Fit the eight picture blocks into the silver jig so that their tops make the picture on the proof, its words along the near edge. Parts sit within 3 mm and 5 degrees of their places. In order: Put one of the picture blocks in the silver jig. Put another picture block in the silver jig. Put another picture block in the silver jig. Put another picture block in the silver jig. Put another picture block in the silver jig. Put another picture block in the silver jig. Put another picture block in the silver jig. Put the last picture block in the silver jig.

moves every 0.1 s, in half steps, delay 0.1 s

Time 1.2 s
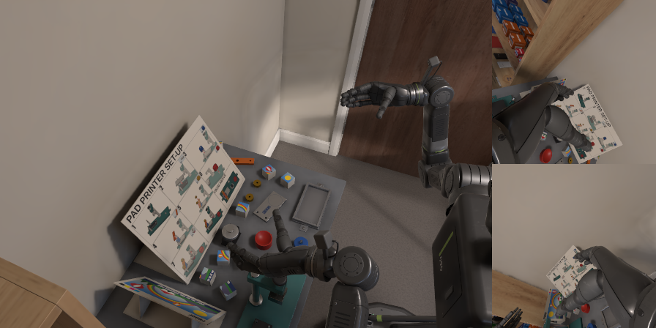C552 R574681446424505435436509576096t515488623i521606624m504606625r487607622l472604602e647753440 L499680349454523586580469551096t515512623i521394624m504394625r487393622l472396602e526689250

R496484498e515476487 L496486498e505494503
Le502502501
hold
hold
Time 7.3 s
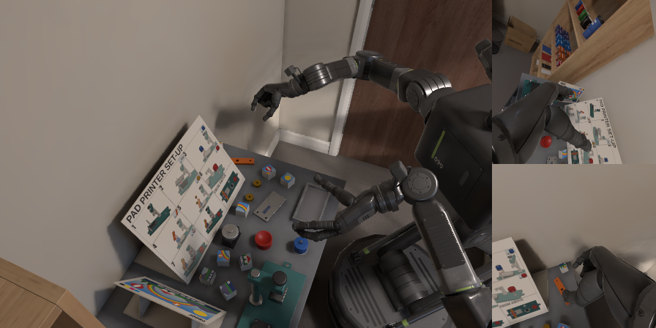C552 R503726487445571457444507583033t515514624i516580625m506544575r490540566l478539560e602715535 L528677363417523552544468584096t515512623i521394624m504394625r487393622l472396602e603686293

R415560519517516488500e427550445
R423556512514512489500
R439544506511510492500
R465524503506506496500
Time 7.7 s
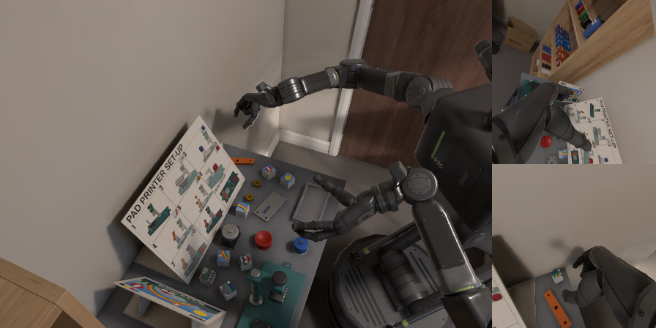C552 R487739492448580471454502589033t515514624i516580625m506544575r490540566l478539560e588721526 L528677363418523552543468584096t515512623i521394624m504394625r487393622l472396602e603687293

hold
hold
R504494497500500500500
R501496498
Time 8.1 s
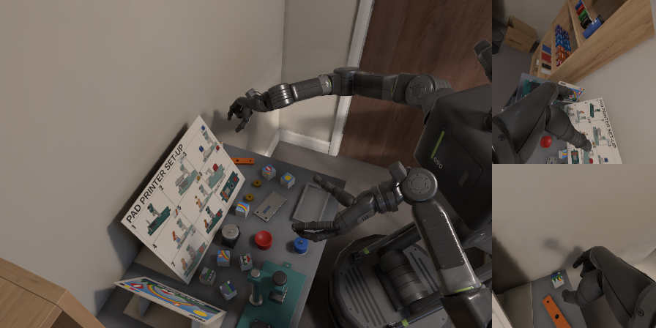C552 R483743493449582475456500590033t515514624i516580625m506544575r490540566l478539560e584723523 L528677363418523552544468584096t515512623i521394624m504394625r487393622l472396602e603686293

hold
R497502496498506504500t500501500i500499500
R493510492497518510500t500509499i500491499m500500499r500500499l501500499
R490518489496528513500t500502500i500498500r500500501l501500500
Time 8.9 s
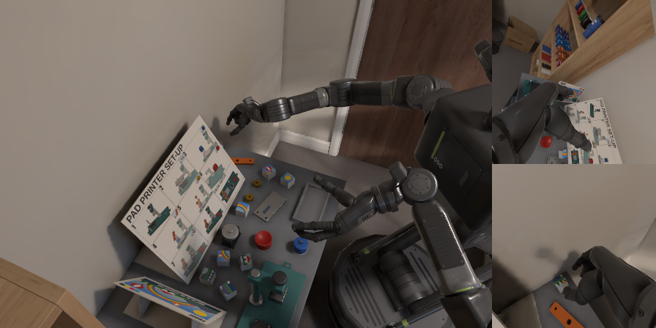C552 R479748491436575484476500597024t515520624i516574625m506544574r490541566l479539559e581731514 L528677363418523552544468584096t515512623i521394624m504394625r487393622l472396602e603687293

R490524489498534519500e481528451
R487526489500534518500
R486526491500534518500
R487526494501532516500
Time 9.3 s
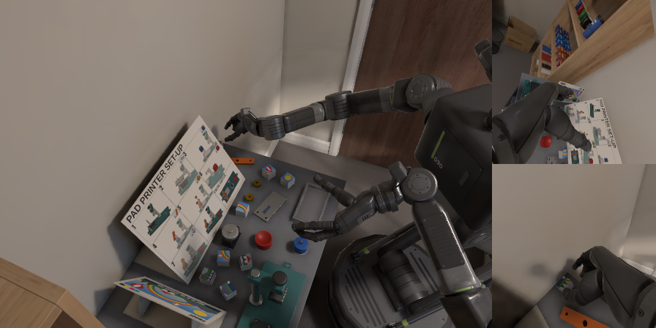C552 R476753490425567500500500600027t515517624i516576626m506544575r490540566l479539560e577738504 L528677363418523552544468584096t515512623i521394624m504394625r487393622l472396602e603686293

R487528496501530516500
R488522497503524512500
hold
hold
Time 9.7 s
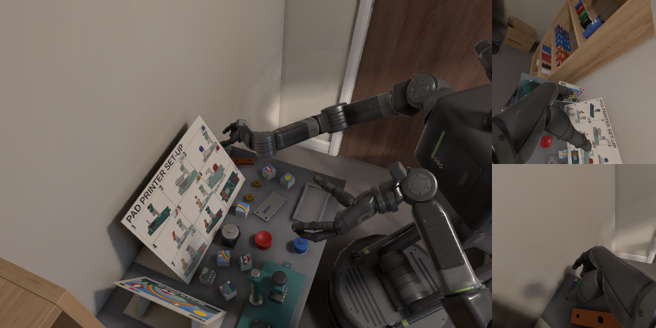C552 R472759490420558516520500598028t515517624i516576626m506544575r490540566l479539560e574742494 L528677363418523552544468584096t515512623i521394624m504394625r487393622l472396602e603686293

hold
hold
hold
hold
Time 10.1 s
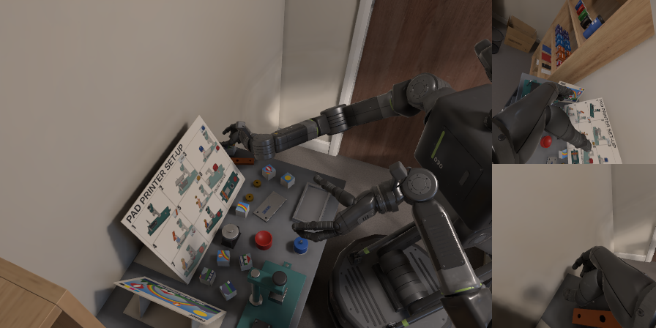C552 R472759490420558518521500598028t515517624i516576626m506544575r490540566l479539560e573742493 L528677363418523552544468584096t515512623i521394624m504394625r487393622l472396602e603686293

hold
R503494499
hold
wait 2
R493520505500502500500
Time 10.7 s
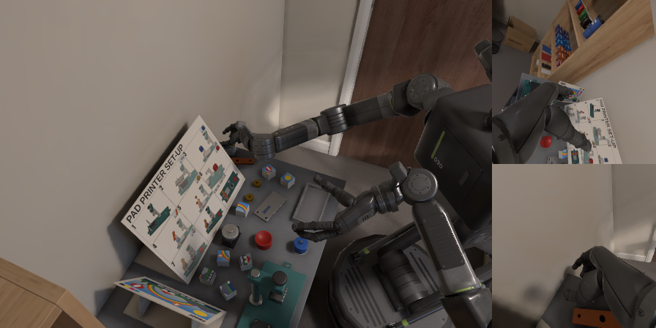C552 R472758490420558517521500598028t515517624i516576626m506544575r490540566l479539560e573742493 L528677363418523552544468584096t515512623i521394624m504394625r487393622l472396602e603686293

R483542512500504500500
R477550511500504500500
R479540508
R488522503
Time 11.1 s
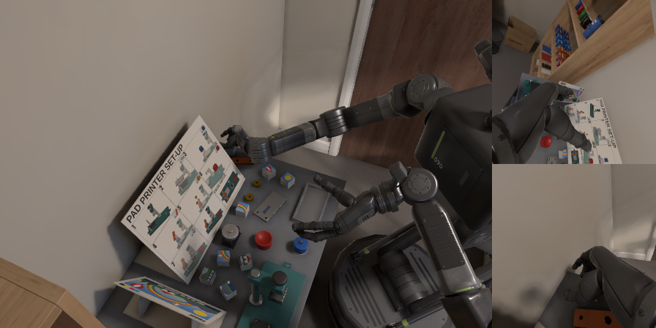C552 R469765492421558519523500597028t515517624i516576626m506544575r490540566l479539560e572742490 L528677363418523552544468584096t515512623i521394624m504394625r487393622l472396602e603686293

Rl500500501
hold
hold
hold
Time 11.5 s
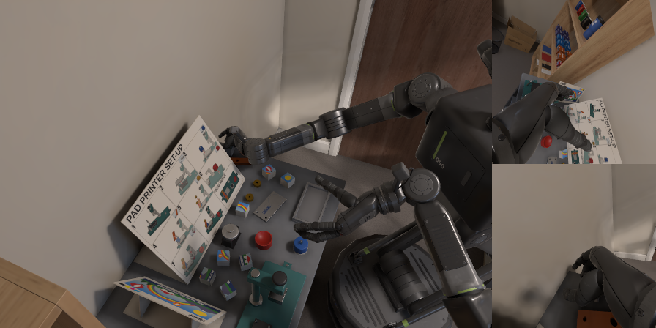C552 R468766492421558520524499597027t515517624i516576626m506544575r490540565l479539559e571742488 L529677363418523552544468584096t515512623i521394624m504394625r487393622l472396602e603686293

R499508502t500496500i499503499
R499494502e500496509
R499480502i500503500e498494513
R503466499r500501501e497492512
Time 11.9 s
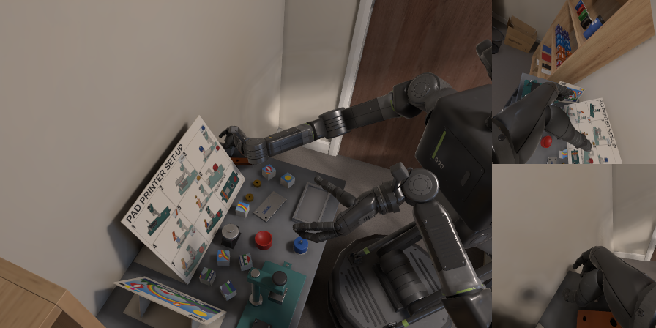C552 R468766492422559519523499597031t515515624i515579625m506544575r490540566l479539560e571741489 L528677363418523552544468584096t515512623i521394624m504394625r487393622l472396602e603687293

R525454490498502499500
R550448479497504492500
R576452470496504485500r500500499
R587462466495506482500
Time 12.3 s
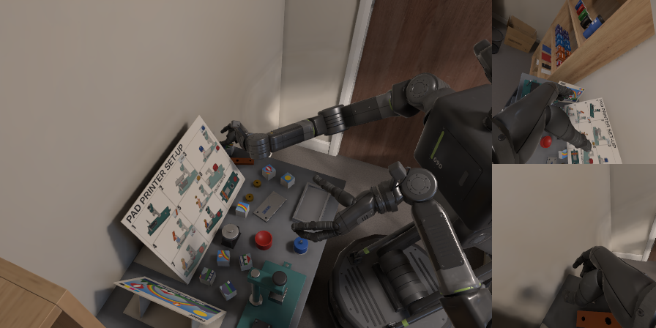C552 R472758491423560520525500597033t515514624i515580625m506544575r490541567l479539560e571741492 L528677363418523552544468584096t515512623i521394624m504394625r487393622l472396602e603686293

R566472478495506482500
R536484495495506482500
R504506506496506485500
R488526507498504490500
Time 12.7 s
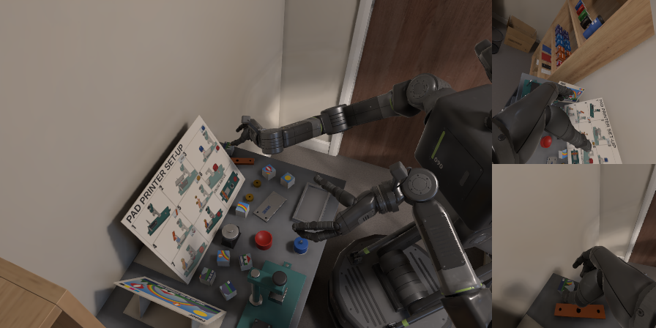C552 R485753486431570520528500596033t515514624i515580625m506544575r490541566l479539560e573742493 L528677363418523552544468584096t515512623i521394624m504394625r487393622l472396602e603686293

R487526505
hold
R503498499500500500500
R504496500
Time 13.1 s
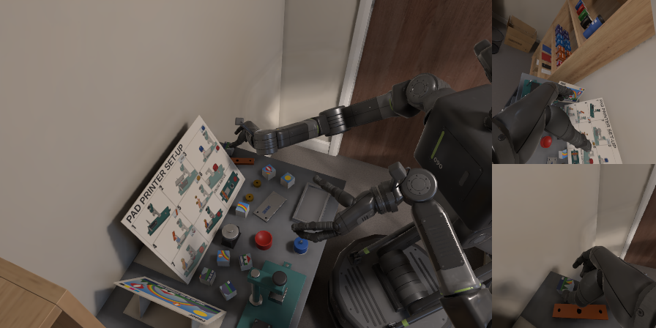C552 R482757488435573521530500595033t515514624i515580625m506544575r490541566l479539560e572742491 L528677363418523552544468584096t515512623i521394624m504394625r487393622l472396602e603686293

hold
R495510502500496500500e499496506
R481534502500492500500
R474550503500490500500
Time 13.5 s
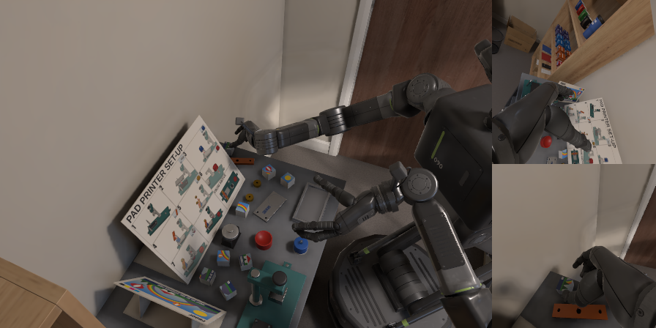C552 R482758488435573520529500596033t515514624i515580625m506544575r490541566l479539560e572741491 L528677363418523552544468584096t515512623i521394624m504394625r487393622l472396602e603686293

R477552502
R486536502
R495516502
hold
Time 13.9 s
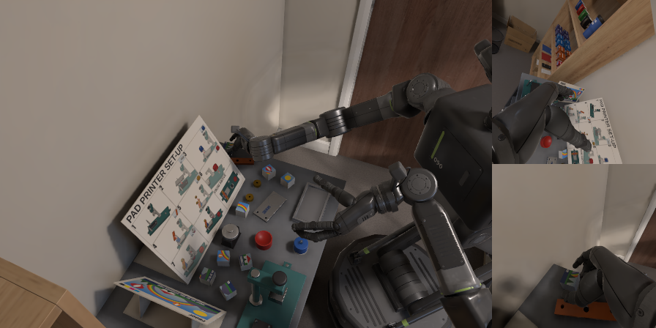C552 R477768488434573517525500597033t515514624i515580625m506544575r490541566l479539560e572742490 L528677363418523552544468584096t515512623i521394624m504394625r487393622l472396602e603686293

hold
hold
Rt500503500i500497500
Rt500505500i500495500
hold
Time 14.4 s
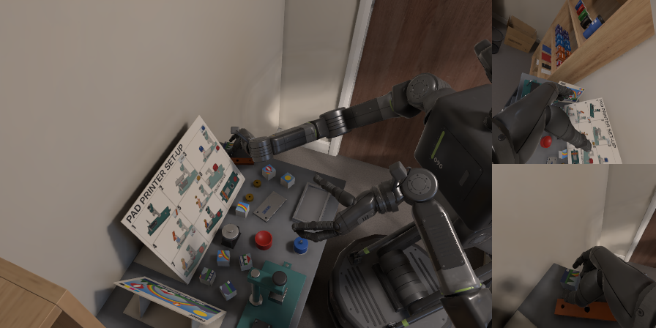C552 R477768488434573517525500597031t515515624i515579626m506544575r490541566l479539560e572743490 L528677363418523552544468584096t515512623i521394624m504394625r487393622l472396602e603686293

Rt500504500i500495500
Rt500504500i500495500
Ri500495500
Rt500503500i500495500
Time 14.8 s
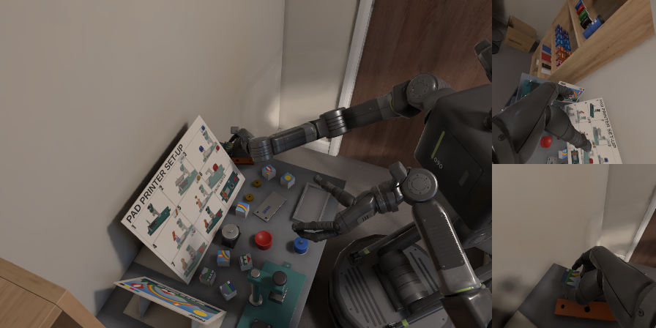C552 R477768488434573517525500597023t515520624i516572626m506544575r490541566l479539560e572743490 L528677363418523552544468584096t515512623i521394624m504394625r487393622l472396602e603686293

Rt500504500i500495500
Ri500495500
Rt500505499i500493498m500500499l500500499
Rt501520495i502479493m500500497r500500498l500500498
Rt503533488i505467486r500500497l501500497
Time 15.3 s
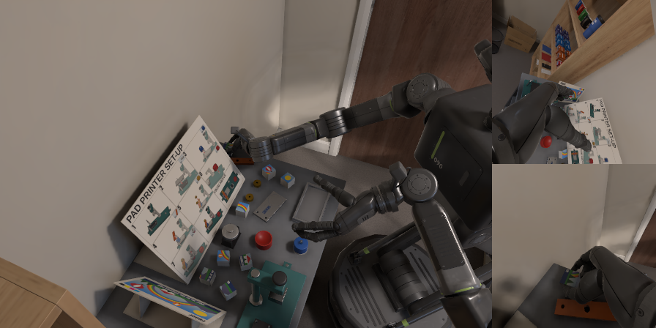C552 R477768488434573517525500597019t515522624i515569626m506544574r490541566l479539560e572743490 L528677363418523552544468584096t515512623i521394624m504394625r487393622l472396602e603686293

R503494499t504538485i506465484m500500497r500500497
R503476499t505539484i507464483m500500497r500500497l501501497
R503452499500496500500t504538485m500500497r500500497
R505424498500484500500m500500497r500500497l500500498e499480535
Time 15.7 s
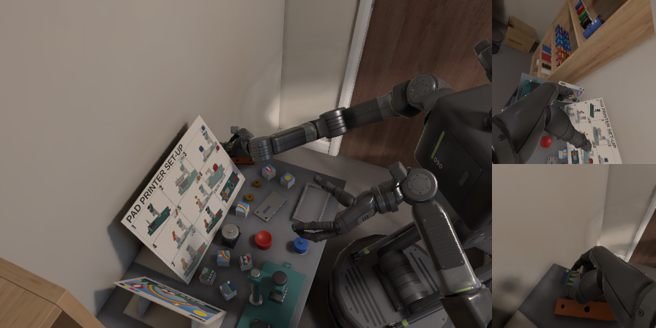C552 R477767488434573517525500597016t515524624i516567625m506544571r490540563l479539557e572742490 L528677363418523552544468584096t515512623i521394624m504394625r487393622l472396602e603686293

R507410499500470500500m500500497r500500497l500500498e507474554
R512406499500462500500e514472562
R515410496500460500500m500500497r500501497l500501498e517472561
R516416494500460500500e518470560
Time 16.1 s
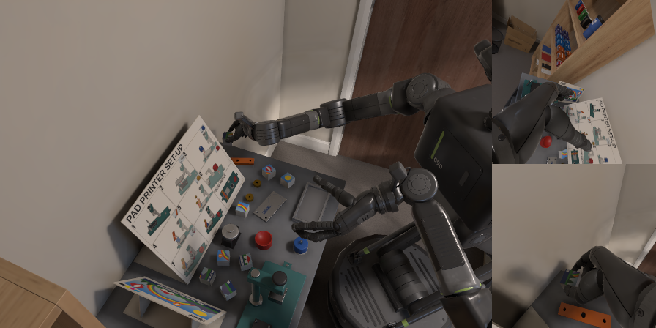C552 R478751488432573505508500600016t515524624i515567625m506544567r490540559l479540554e573738499 L528677363418523552544468584096t515512623i521394624m504394625r487393622l472396602e603686293

R514420493500458500500m500500497l500501498
R517424493500458500500
R524432487500458500500m500501498r499501499
R533442482499460502500
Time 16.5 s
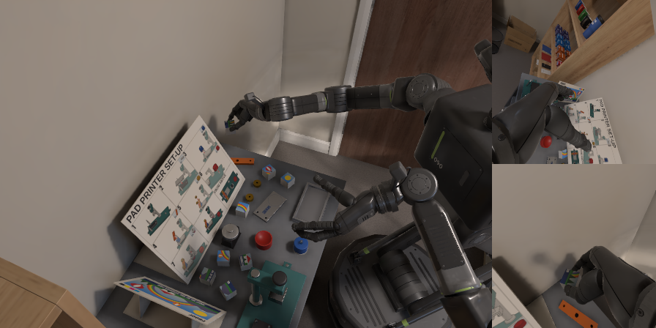C552 R481735486434574486479500598016t515524624i515567625m506544564r490541557l478541552e577732510 L528677363418523552544468584096t515512623i521394624m504394625r487393622l472396602e603686293

R540448477499460502500
R544458472500460500500r500501499l500501499e534470550
R545464471500458500500
R548472470500458500500
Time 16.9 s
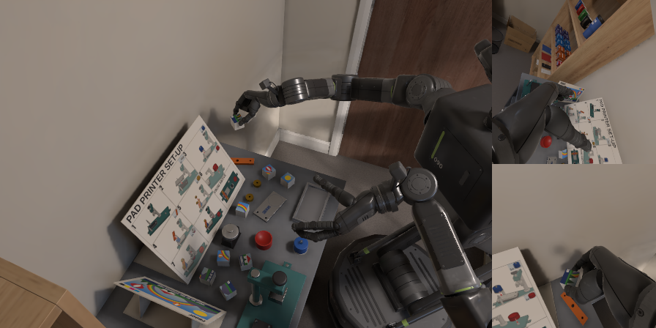C552 R489725481440573468453500588017t515524624i515567625m506545563r490542556l478541551e583726520 L528677363418523552544468584096t515512623i521394624m504394625r487393622l472396602e603687293

R550476469500458500500
R549480468500458500500
R549484468500458500500
R547488467498460499500
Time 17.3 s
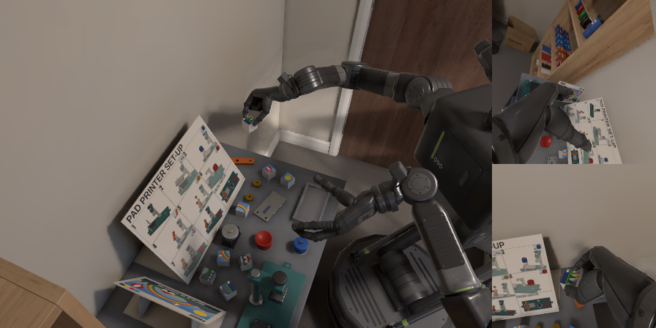C552 R498720474452573452429499570017t515524624i515567625m506545563r490543556l478542551e591720528 L528677363418523552544468584096t515512623i521394624m504394625r487393622l472396602e603687293

R548490465500460500500
R548492465500458500500
R550492466500458500500
R547494467500458500500
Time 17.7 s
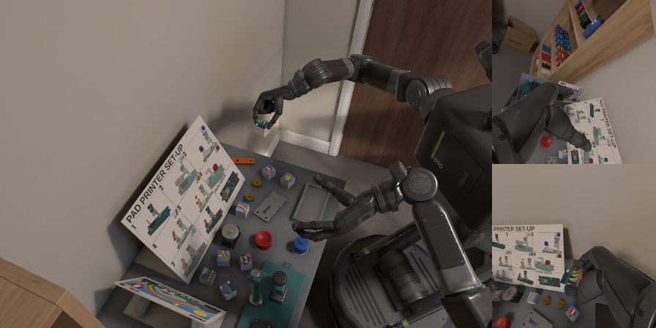C552 R508719467467573440412500547017t515524624i515567625m506545563r490543556l478542551e598718533 L528677363418523552544468584096t515512623i521394624m504394625r487393622l472396602e603687293

R548496465500458500500
R546498464500458500500
R548500465500460500500
R546502464500460500500
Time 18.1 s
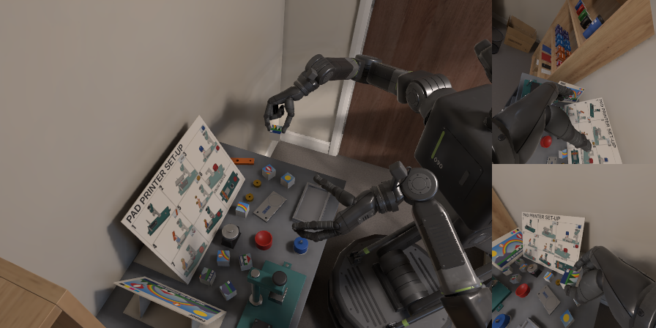C552 R519718460486573434402499520017t515524624i515567625m506545563r490543556l478542551e603720534 L528677363418523552544468584096t515512623i521394624m504394625r487393622l472396602e603687293

R546502464498458499500
R546504464499458497500
R549506463501458498500
R549508462500458500500
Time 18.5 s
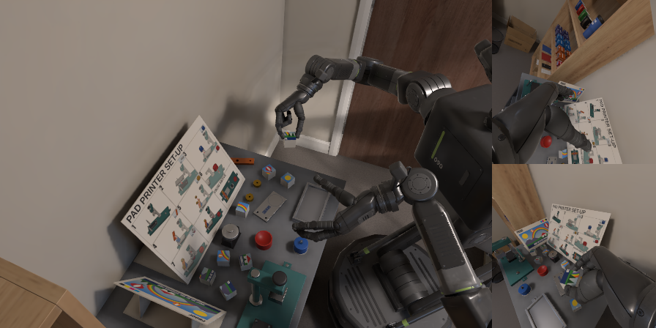C552 R528719453506573432400500492017t515524624i515567625m506545563r490543556l478542551e604721533 L528677363418523552544468584096t515512623i521394624m504394625r487393622l472396602e603687293

R549510462500458500500
R548516461500460500500
R547520463500460500500
R547526463500460500500
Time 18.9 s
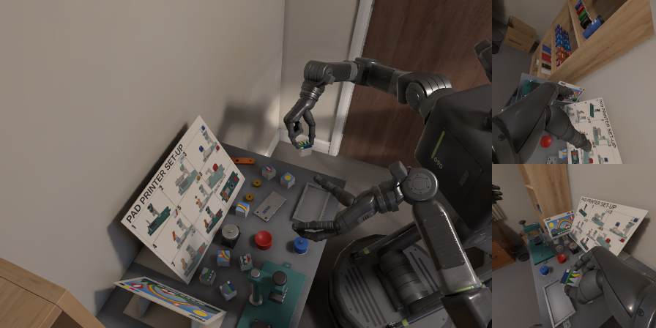C552 R539722446525573437407500464017t515524624i515567625m506545563r490543556l478542551e602722533 L528677363418523552544468584096t515512623i521394624m504394625r487393622l472396602e603687293

R544534463500458500500
R538544467500458500500
R531554473498460499500
R526564477500460500500
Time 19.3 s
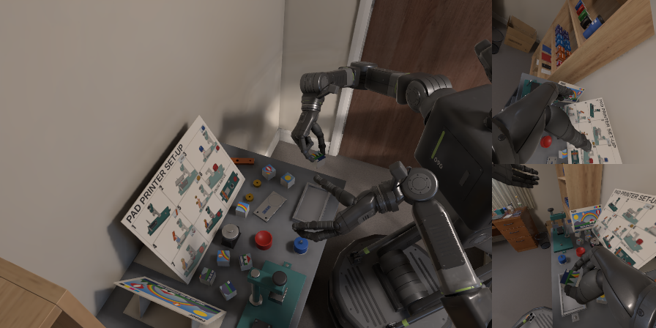C552 R548729439542573446421500439017t515524624i515567625m506545563r490543556l478542551e599725530 L528677363418523552544468584096t515512623i521394624m504394625r487393622l472396602e603687293

R518572482500460500500
R514578485500460500500
R511582485500460500500
R511576487500464500500
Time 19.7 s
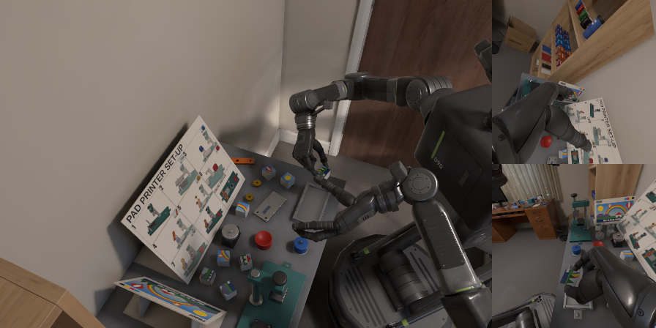C552 R553744436556573460442500419017t515524624i515567625m506545563r490543556l478542551e596732524 L528677363418523552544468584096t515512623i521394624m504394625r487393622l472396602e603687293

R507562490502472501500
R504536495502484501500
R503512499
hold
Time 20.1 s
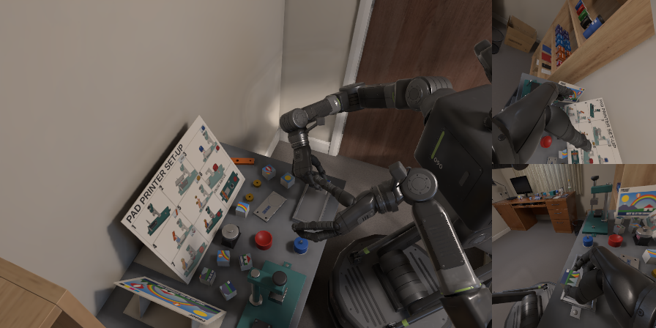C552 R554756435563573472459500409017t515524624i515567625m506545563r490543556l478542551e592738517 L528677363418523552544468584096t515512623i521394624m504394625r487393622l472396602e603687293

hold
R500510500
R497524501
R498530499
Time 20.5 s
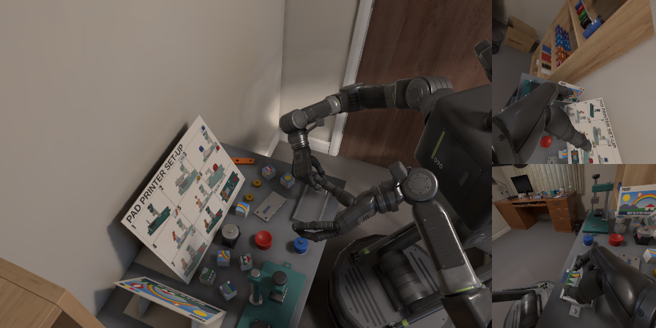C552 R554758435562573472459500409017t515524624i515567625m506545563r490543556l478542551e592738517 L528677363418523552544468584096t515512623i521394624m504394625r487393622l472396602e603687293

R501528498
R504524500
R507520503
R509516504
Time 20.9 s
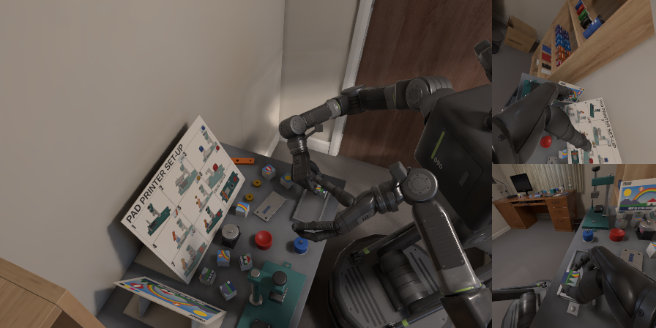C552 R554764435562573472459500409017t515524624i515567625m506545563r490543556l478542551e594740516 L528677363418523552544468584096t515512623i521394624m504394625r487393622l472396602e603687293

R510514503
R508508502
hold
hold
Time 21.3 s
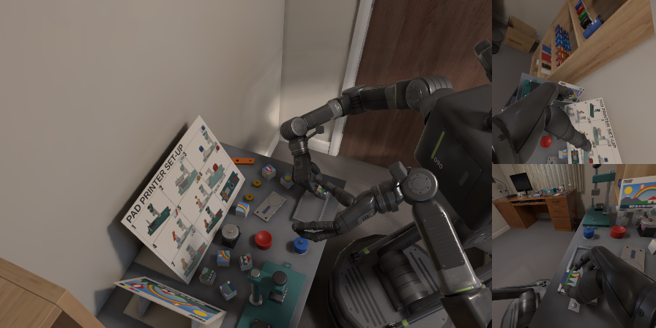C552 R555766436562573472459500409017t515524624i515567625m506545563r490543556l478542551e596740517 L528677363418523552544468584096t515512623i521394624m504394625r487393622l472396602e603687293

Rt502529490i505472489
Rt501510498i502490498
Rt500499500i500501500
Rt500499500i500501500
Rt500498500i500501500
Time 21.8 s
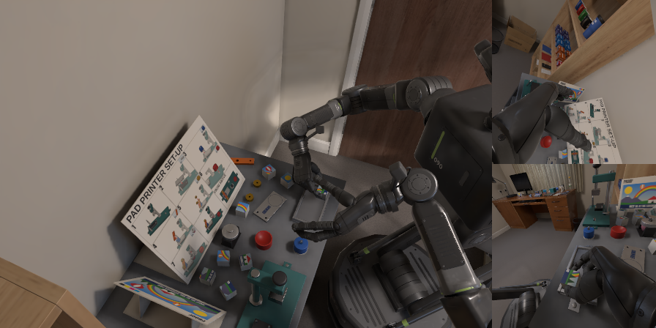C552 R555766436562573472459500409019t514523624i515569625m506545563r490543556l478542551e596740517 L528677363418523552544468584096t515512623i521394624m504394625r487393622l472396602e603687293

Rt500498500i500501500
Rt500494500i500505500m500500502r500499502l500499501
Rt500493500i500509500m500499506r500497503l501497503
Rt500495500i500506500m500498507r500498506l501498505
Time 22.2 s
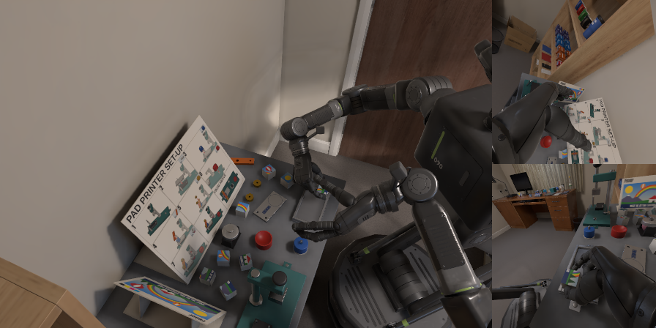C552 R556767436562573472459500409025t514519624i515573625m506545564r490542557l478542551e596740517 L528677363418523552544468584096t515512623i521394624m504394625r487393622l472396602e603687293

Rt500499500m500499507r500499504l500499503
R501494498m500500506r500500503l500501504
R501474498t501501500r500500502l501499504
R500450500500504500500r500500502l501499504
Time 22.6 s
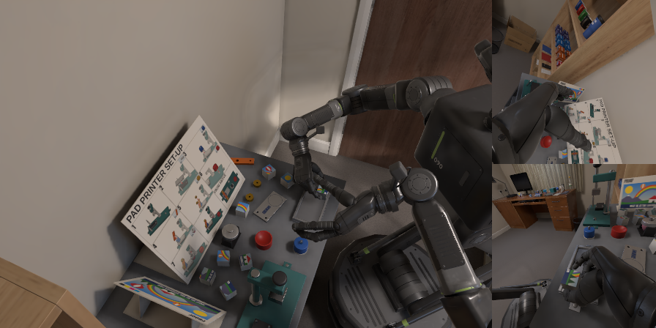C552 R556766436562573472459500409029t514516624i515577625m506543573r490540562l478540556e596740517 L528677363418523552544468584096t515512623i521394624m504394625r487393622l472396602e603687293

R498430499500516500500r500500502
R496418494498530499500r500500502
R495418491498538499500r500500502
R492424489498540499500r500500502
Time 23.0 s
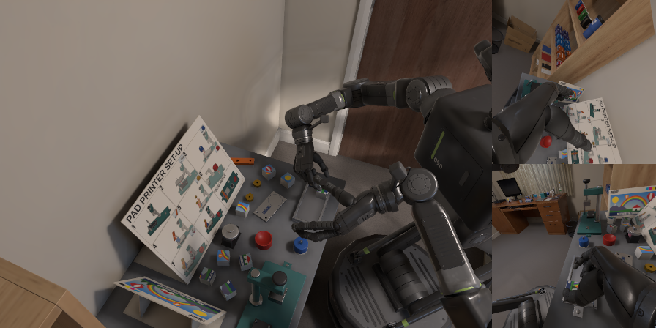C552 R555752435558573464447500415029t515516624i515577625m506543574r490540565l479539559e596736521 L528677363418523552544468584096t515512623i521394624m504394625r487393622l472396602e603687293

R486432482499540497500
R480442477499540497500
R474454470496540498500
R471464464496540498500
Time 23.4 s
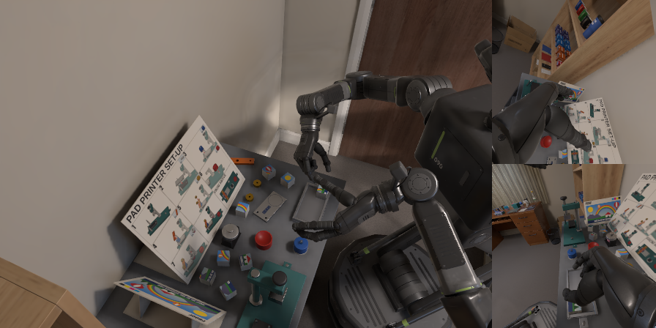C552 R551739431546572448425500433029t515516624i515577625m506543574r490540566l479539559e597731525 L528677363418523552544468584096t515512623i521394624m504394625r487393622l472396602e603687293

R468474460498540499500
R466480459498542499500e480516477
R466486459498542499500e480526468
R469488458498540499500e475532459
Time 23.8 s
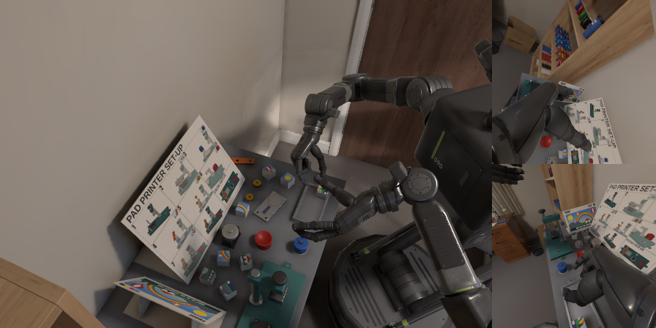C552 R543735423530571436410500457029t515516624i515577625m506543574r490540566l479539559e594731523 L528677363418523552544468584096t515512623i521394624m504394625r487393622l472396602e603686293

R469490458498540499500
R469492458497540501500
R466494459497542501500
R468496460500542500500
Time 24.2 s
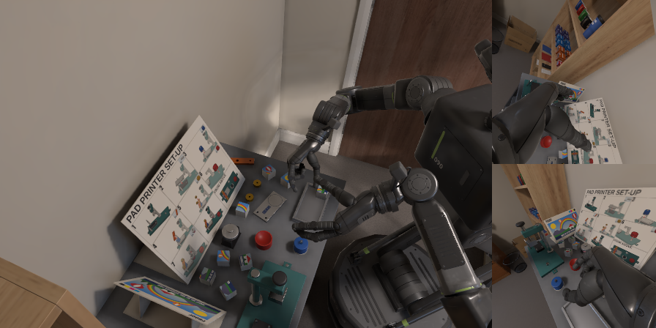C552 R536733414512570429401500483029t515516624i515577625m506543574r490540566l479539559e589739514 L528677363418523552544468584096t515512623i521394624m504394625r487393622l472396602e603686293

R468496460500542500500
R469496458497540501500
R469498458497540501500
R469500458499540502500
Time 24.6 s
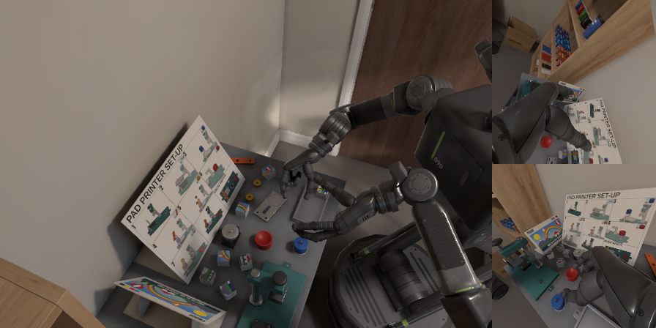C552 R528733406492569428401500512029t515516624i515577625m506543574r490540566l479539559e583747499 L528677363418523552544468584096t515512623i521394624m504394625r487393622l472396602e603686293

R469500458499542502500
R469500458499542502500
R469502458499540502500
R469502458499540502500
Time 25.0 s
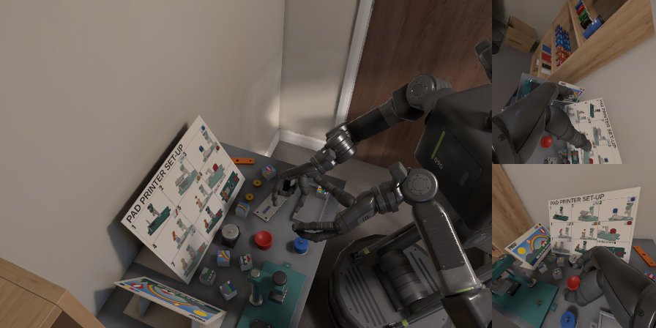C552 R520733398471568432408500540029t515516624i515577625m506543574r490540566l479539559e578752480 L528677363418523552544468584096t515512623i521394624m504394625r487393622l472396602e603686293

R467504458497540501500e484498413
R468506456497542501500e484494413
R466510455499540502500
R466514455499540502500
